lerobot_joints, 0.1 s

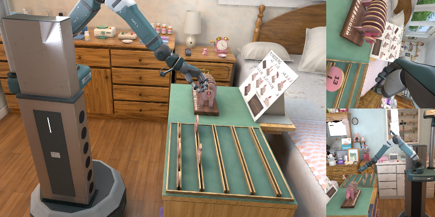R joints 94 34 103 -17 -65, -9 -671 214, -58 -52 -63, 67 -74 -1, 9, tips 15 35 125, 21 58 125, 4 59 125. Torso joints 591. Base. Camera -1096 -640 706, 87 11 -49, 14 -99 3
{"j1.pos": 93.9, "j2.pos": 34.1, "j3.pos": 103.4, "j4.pos": -16.7, "j5.pos": -64.5, "grip.pos": 9, "thumb_x.pos": 14.9, "thumb_y.pos": 34.7, "thumb_z.pos": 124.5, "index_x.pos": 21.4, "index_y.pos": 58.5, "index_z.pos": 125.4, "middle_x.pos": 4.1, "middle_y.pos": 58.9, "middle_z.pos": 125.3, "t1.pos": 591.3, "forward.pos": 0.0, "left.pos": 0.0, "turn_left.pos": 0.0}

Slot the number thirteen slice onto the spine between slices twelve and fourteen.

{"j1.pos": 93.9, "j2.pos": 34.2, "j3.pos": 103.3, "j4.pos": -16.7, "j5.pos": -64.5, "grip.pos": 10, "thumb_x.pos": 15.6, "thumb_y.pos": 35.4, "thumb_z.pos": 124.5, "index_x.pos": 21.4, "index_y.pos": 58.5, "index_z.pos": 125.4, "middle_x.pos": 4.1, "middle_y.pos": 58.8, "middle_z.pos": 125.3, "t1.pos": 591.3, "forward.pos": 65.0, "left.pos": -2.9, "turn_left.pos": -5.6}
